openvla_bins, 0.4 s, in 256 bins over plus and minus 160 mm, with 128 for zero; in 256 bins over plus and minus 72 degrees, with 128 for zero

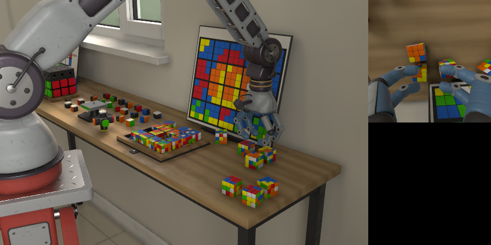R 204 51 1162, 2 94 35, -62 -26 74, 36, tips 18 -26 130, 18 26 130, -18 26 131, -18 -26 131. Base. Camera 1286, -2 -94 -34

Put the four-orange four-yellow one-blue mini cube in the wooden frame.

144 132 122 128 128 128 72 128 128 128 128 128 128 128 128 128 128 128 128 128 128 128
